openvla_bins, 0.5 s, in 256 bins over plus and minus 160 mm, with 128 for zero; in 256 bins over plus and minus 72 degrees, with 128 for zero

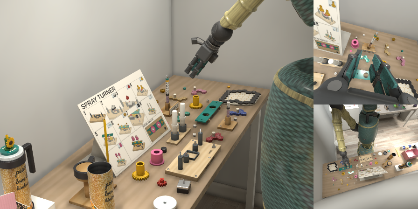R 160 -149 1959, -46 64 61, 52 -36 77, 32. Base. Camera 926, -3 -91 -41

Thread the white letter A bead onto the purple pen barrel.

41 117 165 129 137 132 73 128 128 128
